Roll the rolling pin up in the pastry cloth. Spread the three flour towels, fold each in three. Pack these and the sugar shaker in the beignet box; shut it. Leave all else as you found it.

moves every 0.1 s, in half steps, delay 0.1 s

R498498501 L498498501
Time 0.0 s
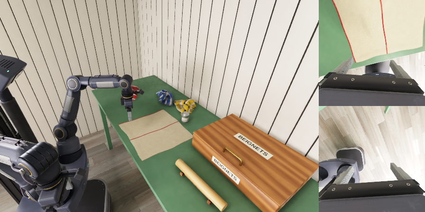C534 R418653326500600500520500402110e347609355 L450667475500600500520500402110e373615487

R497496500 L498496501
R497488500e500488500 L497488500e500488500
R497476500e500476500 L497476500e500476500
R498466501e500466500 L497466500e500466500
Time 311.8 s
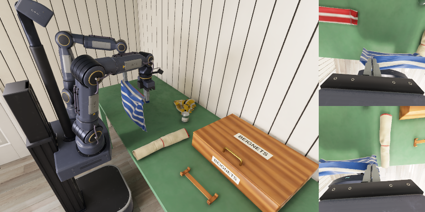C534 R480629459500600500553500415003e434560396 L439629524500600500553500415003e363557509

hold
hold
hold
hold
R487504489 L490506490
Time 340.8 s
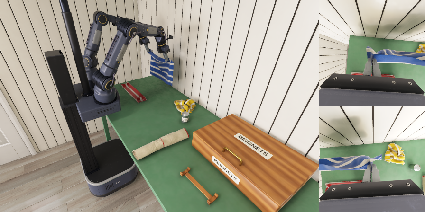C534 R512617588529594518553500415003e453544514 L471617653529594518553500415003e390540602

R483538524 L480538527
R483538524 L481538528
R482538526 L481538528
R483536524 L483536527
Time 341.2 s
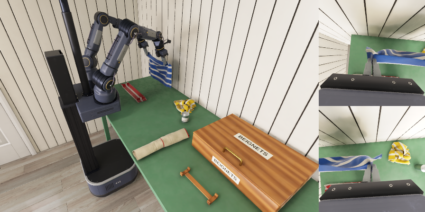C534 R509624593529594518553500415003e453545518 L468624658529594518553500415003e391541605

R483536524 L483536527
R484536522 L483536524
R489532513 L488530514
R495526504500500503500 L494524505500500503500
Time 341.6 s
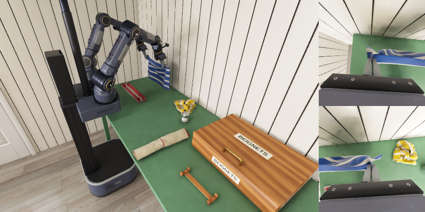C534 R506632599529594518553500415003e454548523 L464633665529594518553500415003e392543609

R499520498 L499520498
R499520498500500503500 L500520497500500503500
R498522497497500502500 L498522497500500503500
R496522495497500502500 L495522496498500504500
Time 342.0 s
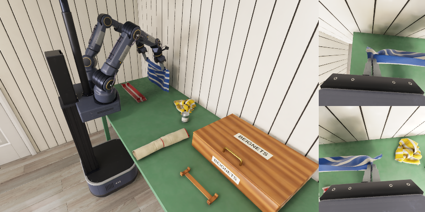C534 R505638599527595518553501415003e455550526 L464638665527595517553500415003e394545611

R489520491498500504500 L487520492
R477520485498500504500 L477518485497500502500
R472518481498500504500 L472518481498500504500
R470518479496500505500 L470518479496500505500
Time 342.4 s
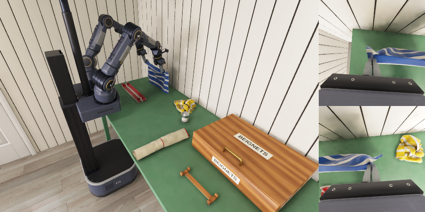C534 R502644597524596516553500415003e456550526 L460643663525596515553500415003e394545611

R472518481496500505500 L473518480496500505500
R472518481498500504500 L473518483496500505500
R472520481498500504500 L470520482497500507500
R472520481496500505500 L470520482
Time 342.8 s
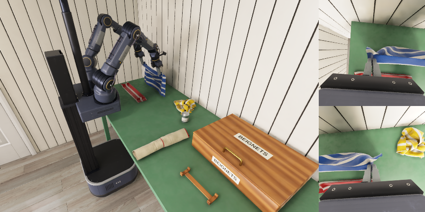C534 R497647594522597514553500415003e455549525 L455647660522597513553500415003e394545611

R470520482496500505500 L472518481498500504500
R470518482496500505500 L472518481496500505500
R470520482497500507500 L470520479496500505500
R468522479497500507500 L468522479496500505500
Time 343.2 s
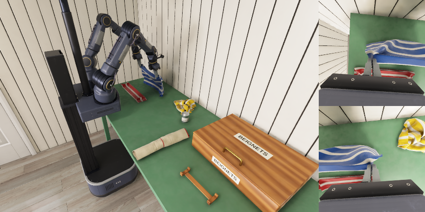C534 R490652590517598511553500415003e454549525 L449652656517598511553500415003e392544611

R469522478496500505500 L469522481496500508500e506502495
R468522479495500506500 L468524479496500508500e509504496
R468524479496500508500 L469524478496500508500e506502498
R469524481496500508500 L470522479496500505500e504502502
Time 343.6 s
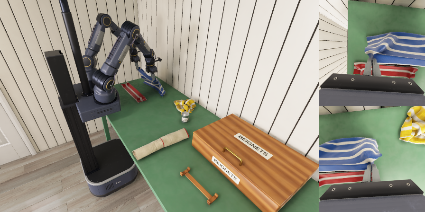C534 R484657586513599508553500415003e454549525 L443657652513599508553500415003e393544610

R469524478495500506500 L468522479495500506500
R468524479495500506500 L468524479496500508500
R469522481497500507500 L468524479496500508500
R468522479497500507500 L468522479497500507500
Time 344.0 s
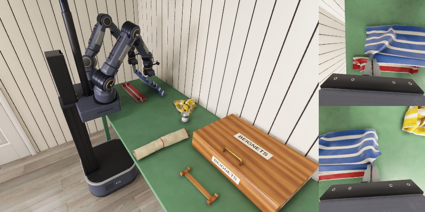C534 R477663582508600505553500415003e455549526 L436663648508600505553500415003e394544610

R468524479495500506500 L468522479496500505500
R469524481495500506500 L468522479495500506500
R468524479496500508500 L469524481496500508500
R470522479497500507500 L472522481496500508500
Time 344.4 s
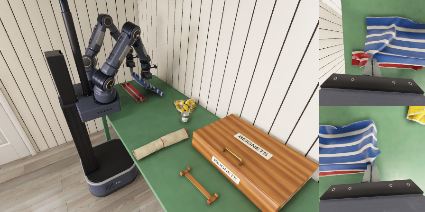C534 R470669577502600501553500415003e455550527 L429668643502600501553500415003e395546611

R482512486498500504500 L481512487
R494502495
hold
hold
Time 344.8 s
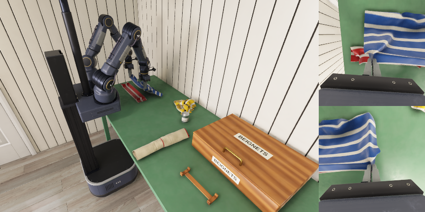C534 R467671575500600500553500415003e456551528 L425671641500600500553500415003e395546612

hold
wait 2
R500500497
hold
hold
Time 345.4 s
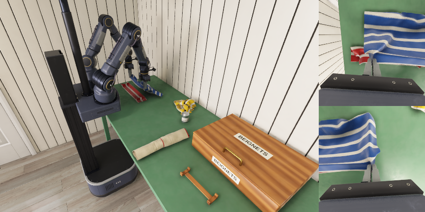C534 R467671575500600500553500415003e456551528 L426671641500600500553500415003e395546612

hold
R499498498
R510488500502500499500 L507488500502500499500
R527470503502500496500 L526470501504500495500
R538456502503500493500 L540456504504500492500
R541452502504500492500 L542454504504500495500
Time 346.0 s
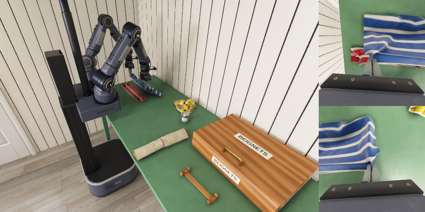C534 R470668576501600501553500415003e456550526 L428668642501600501553500415003e394545610

R542452504505500494500 L542452504504500495500
R542454504505500494500 L541452502504500492500
R541454502503500493500 L541452502504500492500
R541452502503500493500 L542454504504500495500
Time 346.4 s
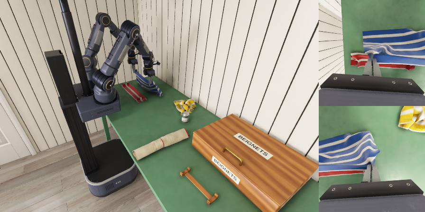C534 R480657577507600505553500415003e454546519 L439657643507600504553500415003e391542606

R542452504504500492500 L541454505504500495500
R542454504505500494500 L541454505505500494500
R541454510505500494500 L541454510504500492500
R540456518504500492500 L542456517504500492500
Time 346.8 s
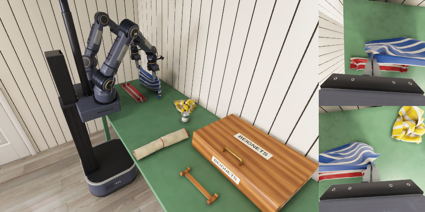C534 R489648578511599507553500415003e454545516 L447648644511599507553500415003e391541604

R540460525504500492500 L542458524504500492500
R543460528504500492500 L543458528505500494500
R542460527503500493500e514510505 L542460527505500494500e518508497
R542456527504500492500e514510505 L542458527504500492500
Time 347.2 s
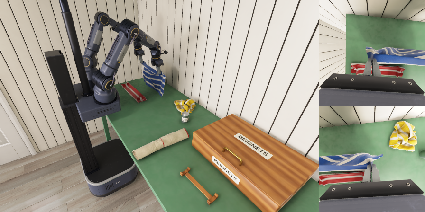C534 R498639583516598510553500415003e454546516 L456639649516598510553500415003e392541604

R542458524505500494500e510508510 L542458524504500492500
R540458525505500494500 L540460525505500494500
R540468525504500492500 L539470524505500494500
R536486523503500493500 L536486523504500495500
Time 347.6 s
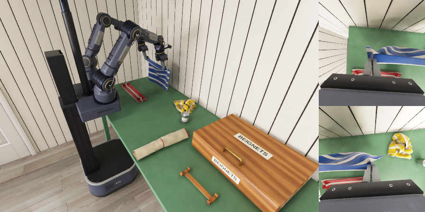C534 R508630588520597513553500415003e456547518 L466630655521597513553500415003e395543604

R532500521504500495500 L534498523504500495500
R534500520504500495500 L532500521504500495500
R534500520 L534500520502500496500
R532500521502500496500 L534500520502500496500
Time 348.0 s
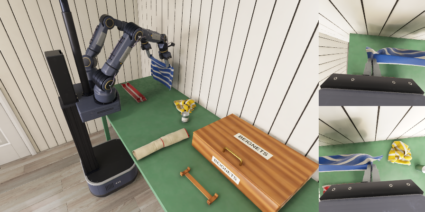C534 R516629594524596515553500415003e459551522 L474629660524596516553500415003e400546607

R532502521504500495500 L532502521504500495500
R532500521504500495500 L531500519504500495500
R534500520504500495500 L532500521502500496500
R532500521 L534500520502500496500
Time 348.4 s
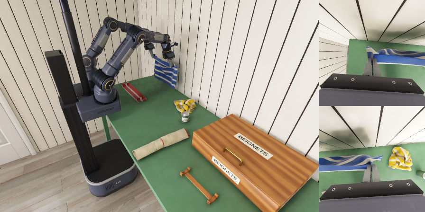C534 R523629598527595517553500415003e462555526 L481629665527595517553500415003e405551609

R525500514502500496500 L524500517502500496500
R510500507
hold
L498498497
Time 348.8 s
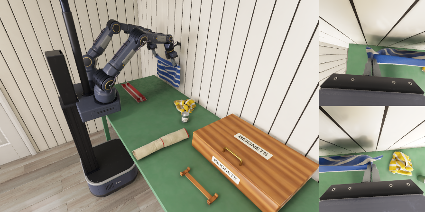C534 R529630602529594518553500415003e465559530 L487630668529594518553500415003e409555612

hold
R499498498
hold
hold
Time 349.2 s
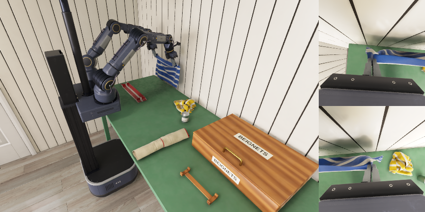C534 R529630602529594518553500415003e465559530 L487630668529594518553500415003e409555612

hold
hold
hold
hold
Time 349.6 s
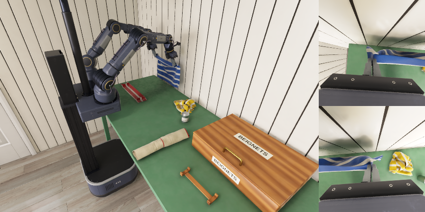C534 R529630602529594518553500415003e465559530 L487630668529594518553500415003e409555612

hold
hold
hold
hold
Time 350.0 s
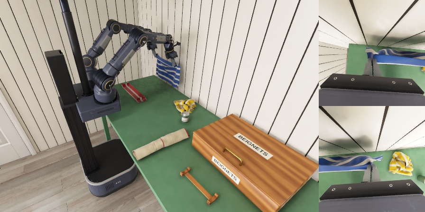C534 R529630602529594518553500415003e465559530 L487630668529594518553500415003e409555612

hold
hold
hold
hold
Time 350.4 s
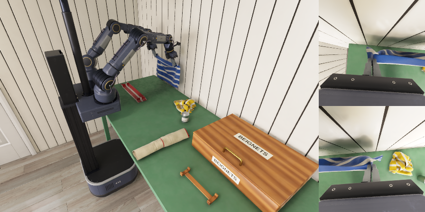C534 R529630602529594518553500415003e465559530 L487630668529594518553500415003e409555612

hold
hold
hold
hold
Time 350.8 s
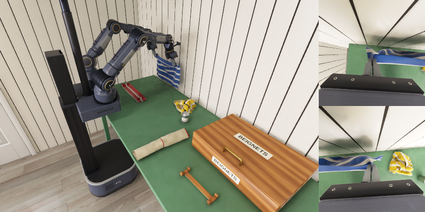C534 R529630602529594518553500415003e465559530 L487630668529594518553500415003e409555612

hold
hold
hold
hold
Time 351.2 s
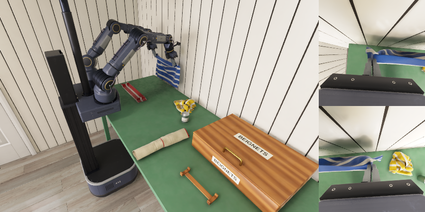C534 R529630602529594518553500415003e465559530 L487630668529594518553500415003e409555612

hold
hold
hold
hold
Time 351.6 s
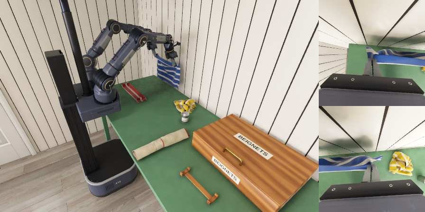C534 R529630602529594518553500415003e465559530 L487630668529594518553500415003e409555612

hold
hold
hold
hold
hold
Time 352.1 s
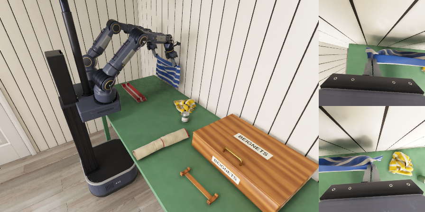C534 R529630602529594518553500415003e465559530 L487630668529594518553500415003e409555612

hold
hold
hold
hold
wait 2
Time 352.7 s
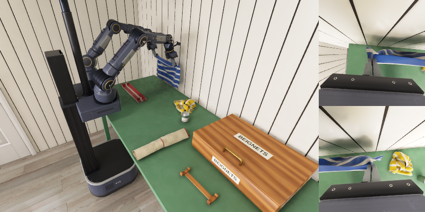C534 R529630602529594518553500415003e465559530 L487630668529594518553500415003e409555612

hold
hold
hold
hold
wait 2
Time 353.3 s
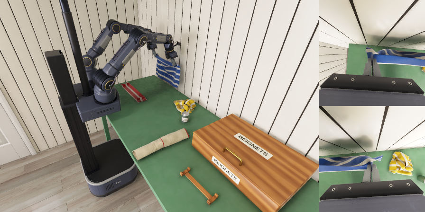C534 R529630602529594518553500415003e465559530 L487630668529594518553500415003e409555612

hold
hold
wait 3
R499516498 L499514498
R499532498 L499530498
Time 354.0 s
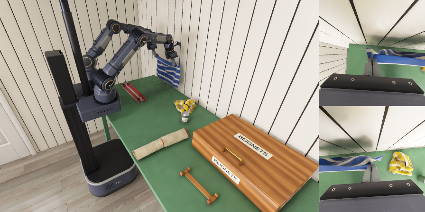C534 R529630602529594518553500415003e465559530 L487630668529594518553500415003e409555612

R499540498 L497540500
R496536498 L496536498
R486526491 L484526492
R475518486500500503500 L473516487500500500500
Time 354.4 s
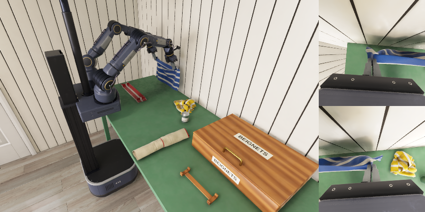C534 R528638602529594518553500415003e466561531 L487638668529594518553500415003e410557612

R467512485 L468510483
R467512485 L469512485500500503500
R468512486498500501500 L468512486
R469512488 L468512486498500501500
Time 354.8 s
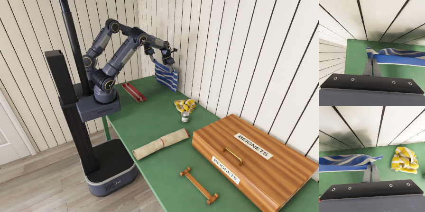C534 R522642599528594518553500415003e464557528 L480641665528594518553500415003e407554611

R468512486498500501500 L469512485498500501500
R468510483498500501500 L469512485
R468512483500500503500 L469512485500500503500e493492490
R469512485500500503500 L468512486e494492492
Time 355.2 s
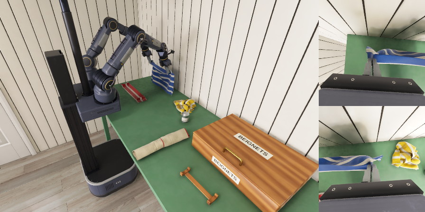C534 R516645596527595517553500415003e461555527 L474645662527595517553500415003e404551610

R466512487498500504500 L465514486498500504500e490492497
R462512488496500505500 L461512486496500505500e488492501
R460512489496500505500 L460512489496500505500e488494501
R460512489498500504500 L462512488498500504500
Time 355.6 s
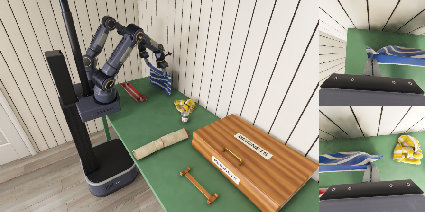C534 R508648593524596515553500415003e460552526 L466648660524596515553500415003e401548609

R463512490498500504500 L462512488498500504500
R462512488496500505500 L460512489496500505500
R462512488496500505500 L461512491496500505500
R460514489496500505500 L460512489496500505500
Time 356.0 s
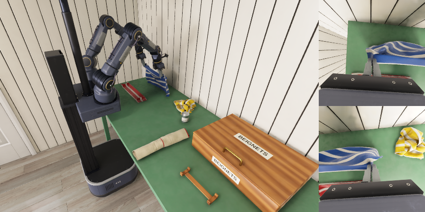C534 R500651591521597513553500415003e457551525 L458651657521597513553500415003e398547609

R462512488498500504500 L462512488498500504500
R462512488498500504500 L462512488496500505500
R464516484496500505500 L465516486497500507500
R467520482495500506500 L466520483497500507500
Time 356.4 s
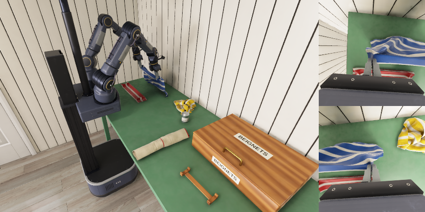C534 R491654589517598511553500415003e455549525 L450654655517598511553500415003e395545610

R467522482496500508500 L466522480496500508500
R466522480496500508500 L469520481495500506500
R468522479496500508500 L469522481495500506500
R467522482496500505500 L468522479496500505500
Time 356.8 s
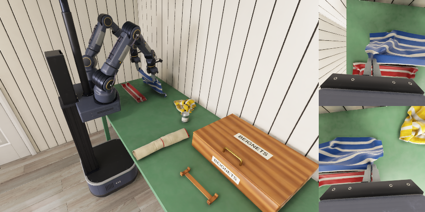C534 R485659585512599508553500415003e455549526 L444659652513599508553500415003e395545610

R467522482496500505500 L466522480497500507500
R466522480496500508500 L466520480496500508500
R468522479496500508500 L467520482496500508500
R469520481495500506500e508506501 L469522481495500506500
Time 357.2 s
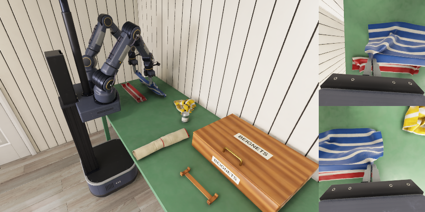C534 R478664581507600505553500415003e455550526 L437664648507600505553500415003e395545611

R467520482495500506500 L467522482495500506500
R467522482497500507500 L467520482497500507500
R468522479497500507500 L466520480497500507500
R470520479496500505500 L470518482496500505500
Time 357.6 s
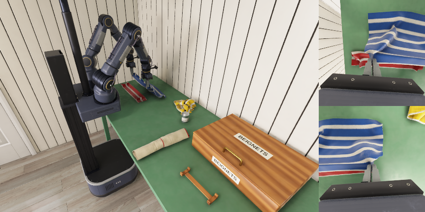C534 R471669578502600502553500415003e456551527 L430669644502600502553500415003e395546611

R482512488498500504500 L482512488498500504500
R492504496
hold
hold
